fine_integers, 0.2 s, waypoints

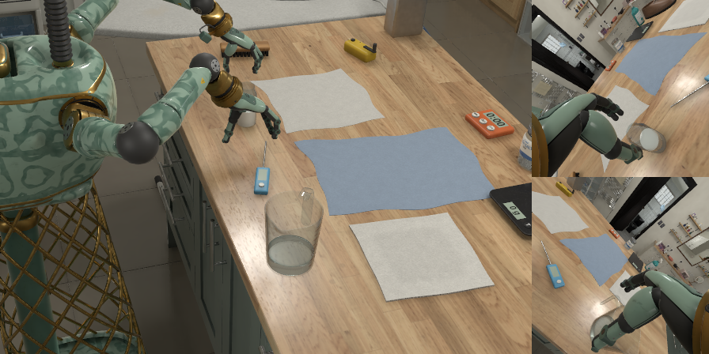R 391 -232 258, 0 0 -100, 100 0 0, 81, tips 13 -10 103, 18 89 104, 3 90 105. L 498 175 172, -1 0 -100, -98 17 1, 58, tips 13 -4 105, 18 -74 106, 4 -74 105. Camera -26 -1484 1157, 27 75 -61, 95 -31 4
39128,-23218,25815,-22197,-22185,-1,8060,1258,-1032,10331,1784,8896,10429,337,8961,10529,49822,17542,17237,20157,-24043,-103,5755,1271,-408,10457,1773,-7413,10552,352,-7434,10529

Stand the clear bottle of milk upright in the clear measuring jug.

39102,-23218,25815,-22201,-22190,-4,8060,1258,-1031,10331,1785,8896,10429,337,8960,10529,51495,18136,15313,20152,-24120,-15,5796,1287,-371,10456,1769,-7513,10535,349,-7446,10528
